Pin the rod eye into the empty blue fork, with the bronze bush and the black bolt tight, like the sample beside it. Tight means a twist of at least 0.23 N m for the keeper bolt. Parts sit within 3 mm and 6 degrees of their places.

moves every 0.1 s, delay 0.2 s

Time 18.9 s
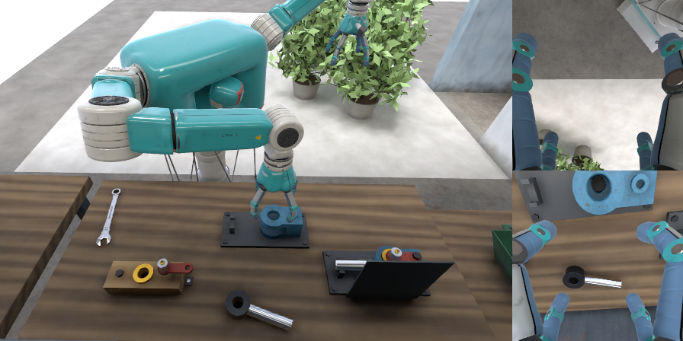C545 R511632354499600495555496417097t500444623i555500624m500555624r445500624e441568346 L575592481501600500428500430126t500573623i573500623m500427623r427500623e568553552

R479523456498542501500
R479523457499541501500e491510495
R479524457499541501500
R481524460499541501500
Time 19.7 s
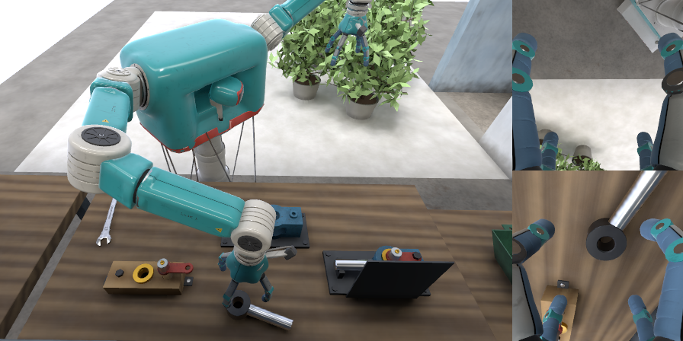C545 R493654317489599499438493422100t500443623i557500623m500557623r443500623e433580341 L575592481501600500428500430126t500573623i573500623m500427623r427500623e568553552

R496514494500523501500
R499507498500512500500
hold
R500498501
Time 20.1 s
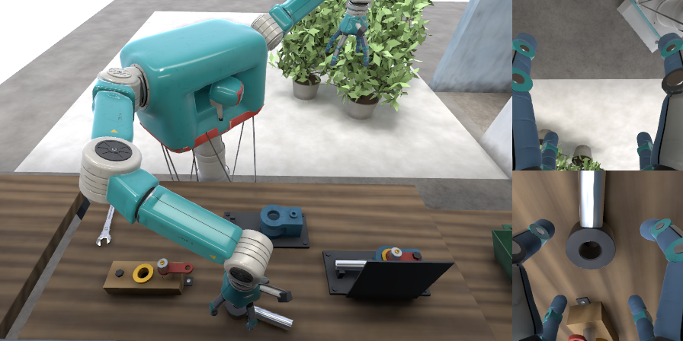C545 R491662312488599505410491457100t500443623i557500623m500557623r443500623e435588341 L575592481501600500428500430126t500573623i573500623m500427623r427500623e568553552

hold
hold
hold
R499497501
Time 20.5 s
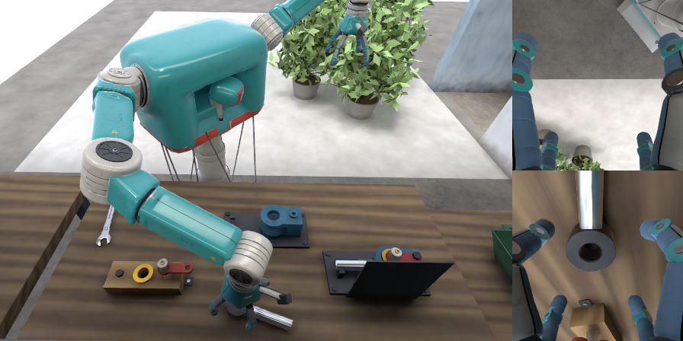C545 R491662312489599504410492457100t500443623i557500623m500557623r443500623e435588341 L575592481501600500428500430126t500573623i573500623m500427623r427500623e568553552

hold
hold
hold
R503505501t500507500i496500500m500496500r504500500e505501502
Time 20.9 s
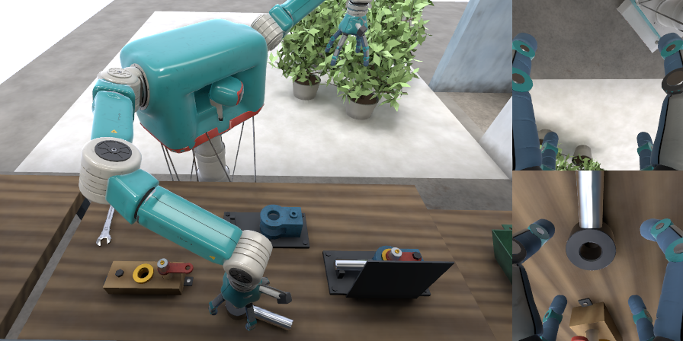C545 R491662312489599504410492457100t500443623i557500623m500557623r443500623e435587341 L575592481501600500428500430126t500573623i573500623m500427623r427500623e568553552

R506513502
R508519503499501500500i496500500m500496500
R506521503t500502500i496500500m500496500r504500500
R503519501i496500500m500496500r504500500
